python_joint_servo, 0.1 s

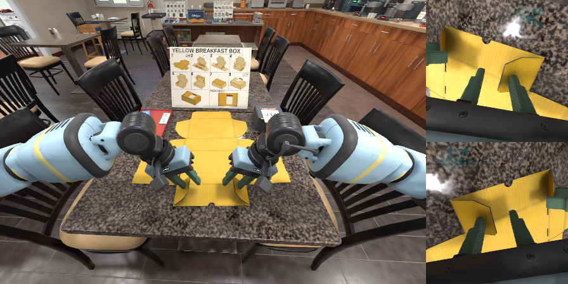R joints 106 37 -76 113 -94 74 -108, 465 -60 825, 0 42 -91, -2 91 42, 40. L joints 108 39 -79 113 88 -73 73, 466 68 825, 0 -41 -91, -1 91 -41, 40. Torso joints 318. Base. Head 0 44. Camera 224 0 1222, 72 0 -69, 0 -100 0
right.servo_j([1.851, 0.653, -1.332, 1.980, -1.642, 1.300, -1.884])
right.gripper.move(0.040)
left.servo_j([1.886, 0.678, -1.371, 1.981, 1.529, -1.276, 1.272])
left.gripper.move(0.040)
torso.move(0.318)
base.move(0.000, 0.000, 0.000)
head.move(0.000, 0.767)

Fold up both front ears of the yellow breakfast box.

right.servo_j([1.947, 0.668, -1.324, 1.975, -1.578, 1.438, -1.879])
left.servo_j([1.987, 0.700, -1.370, 1.976, 1.601, -1.403, 1.269])
torso.move(0.317)
